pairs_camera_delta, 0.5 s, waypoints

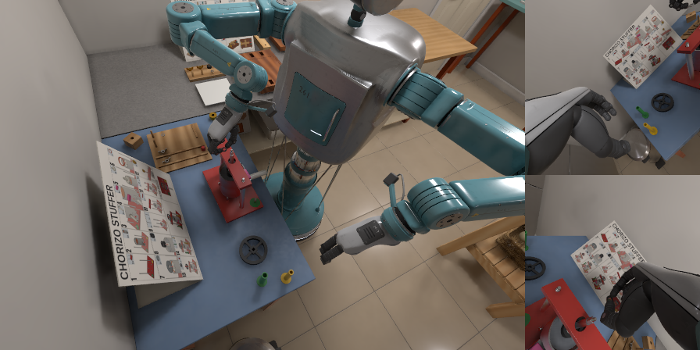R -116 -74 725, -11 54 83, -73 52 -44, 3, tips 18 33 106, 19 58 108, 7 45 64. L 174 169 559, -10 55 83, 93 -24 27, 52, tips 15 -13 124, 21 -80 125, 4 -80 125. Base. Camera 840, 10 -55 -83

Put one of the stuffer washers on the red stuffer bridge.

R: position x=+55 y=+75 z=+19 rotation rx=+1.0 ry=-7.8 rz=-12.3 grip=-3 thumb thumb_x=+0 thumb_y=+3 thumb_z=-2 index index_x=+0 index_y=-4 index_z=-2 middle middle_x=+0 middle_y=+0 middle_z=+0 | L: position x=+0 y=+0 z=-1 rotation rx=+0.0 ry=-0.1 rz=+0.1 grip=-1 thumb thumb_x=+0 thumb_y=+0 thumb_z=+0 index index_x=+0 index_y=-1 index_z=+0 middle middle_x=+0 middle_y=-1 middle_z=+0 | base forward=+0 left=+0 turn_left=+0.0
